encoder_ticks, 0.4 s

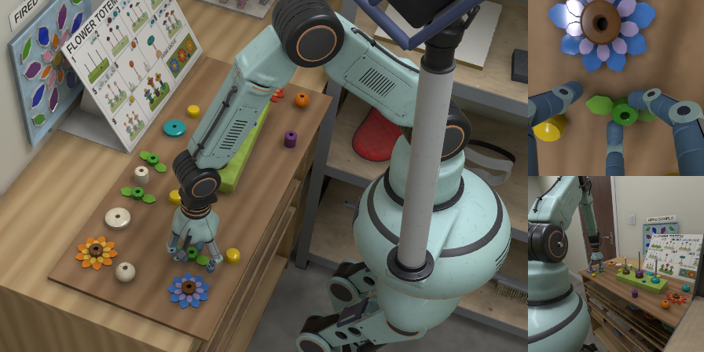R joints -44 37 111 -12 27 70, 313 326 33, 0 0 -100, 96 -27 0, 44, tips 0 -45 147, 20 11 147, -20 10 147. Torso joints 279. Base. Camera -184 1170 1378, 26 -62 -74, -88 -47 8
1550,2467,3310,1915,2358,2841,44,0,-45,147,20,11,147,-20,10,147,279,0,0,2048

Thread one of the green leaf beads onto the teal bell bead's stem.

1550,2468,3310,1916,2358,2841,28,0,-45,147,9,9,149,-9,9,149,279,0,0,2048
